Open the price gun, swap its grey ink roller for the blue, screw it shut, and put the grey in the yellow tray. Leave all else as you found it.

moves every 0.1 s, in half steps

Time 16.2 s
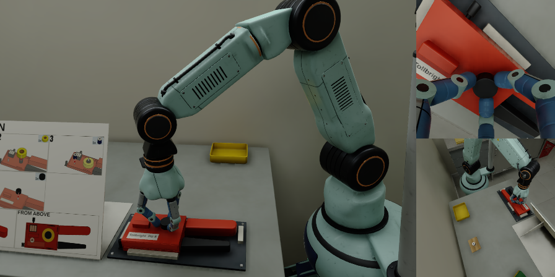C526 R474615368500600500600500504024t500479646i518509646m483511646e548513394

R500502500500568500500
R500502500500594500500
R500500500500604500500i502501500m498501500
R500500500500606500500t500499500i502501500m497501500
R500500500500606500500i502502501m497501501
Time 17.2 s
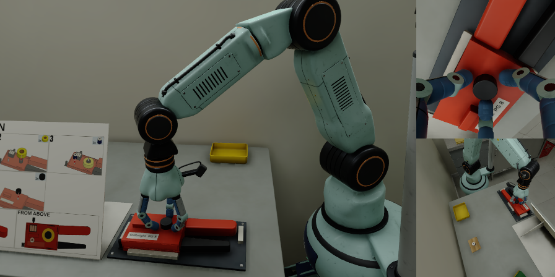C526 R474616368500600500476500403035t500475647i522513647m478513647e548513394

R500500500500606500500
R500500500497606500500
R500500500497606500500
R500500500500606500500
R500500500500606500500
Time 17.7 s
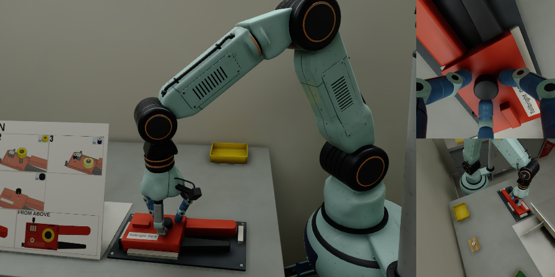C526 R474616368500600500405500468035t500474647i522513647m478513647e548513394

R500500500499606502500
R500500500499606502500
R500500500500606500500
R500500500498606499500
R500500500499606502500
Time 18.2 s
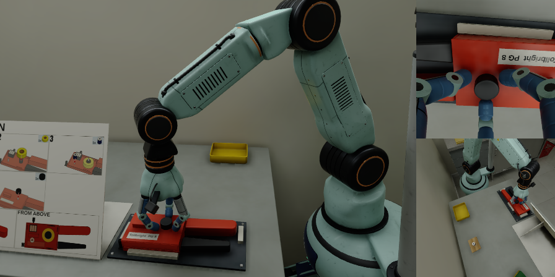C526 R474616368500600500423500563035t500474647i522513647m478513647e548513394

R500500500499606502500
R500500500500606500500
R500500500500606500500
R500500500500606500500
R500498500499604502500
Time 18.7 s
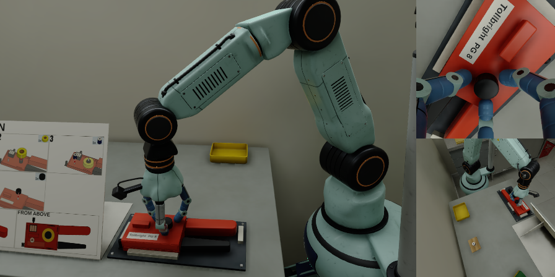C526 R474616368500600500512500599035t500474647i522513647m478513647e548513394

R500500500499606502500
R500500500500608500500
R500500500500598500500
R500500500500560500500
R500500500500522500500
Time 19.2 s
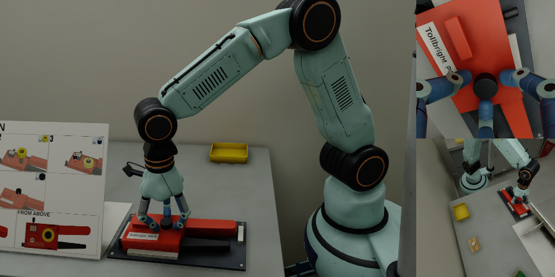C526 R474616368500600500584500555035t500474647i522513647m478513647e548513394

hold
hold
Rt500505500i495497500m504497500
hold
Rt500505500m505497500
